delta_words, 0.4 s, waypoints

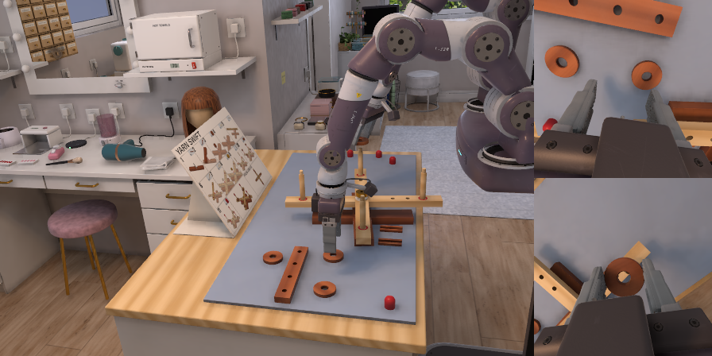R 235 499 1408, -26 93 27, 71 0 70, 49. L 105 616 1026, -2 100 1, 27 -1 96, 66. Base. Camera 703, -3 40 92, 100 8 0

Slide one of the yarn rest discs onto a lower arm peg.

R right 0 tipaway 0 close 10 L left 34 down 44 near 100 tipnear 1 tipright 1 B500500500
